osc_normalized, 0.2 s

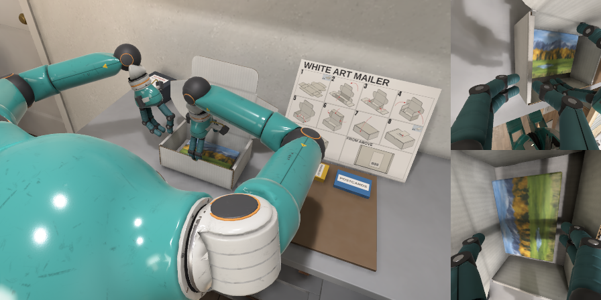R 500 14 869, 23 0 -97, -97 1 -23, 125, tips 0 -77 143, 12 65 147, -12 65 147. L 479 145 906, -1 -42 -91, -2 -91 42, 20, tips 0 19 146, 12 -18 146, -12 -18 146. Base. Camera -157 -288 1503, 70 25 -67, 38 -92 5

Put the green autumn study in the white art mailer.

[-0.004, -0.032, 0.177, 0.000, 0.000, 0.000, -0.78, 0.000, 0.000, 0.000, 0.000, 0.000, 0.000, 0.000, 0.000, 0.000, 0.000, 0.000, 0.000, 0.000, 0.000, 0.000, 0.68, 0.000, 0.000, 0.000, 0.000, 0.000, 0.000, 0.000, 0.000, 0.000, 0.000, 0.000, 0.000]
